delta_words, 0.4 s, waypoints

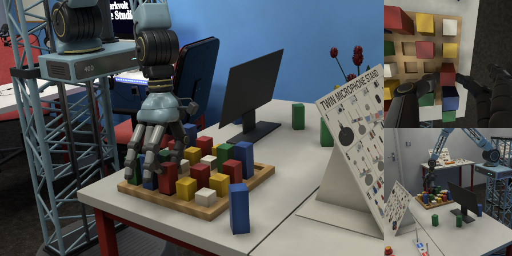R -90 411 987, 0 99 -16, -63 -12 -77, 29, tips 0 -28 175, 30 96 176, 0 24 177, -30 96 176. Camera 1302, -2 31 95, 100 7 0

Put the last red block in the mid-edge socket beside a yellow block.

R down 6 near 4 tipaway 5 close 15t500522492i500500500m500466485r500500500
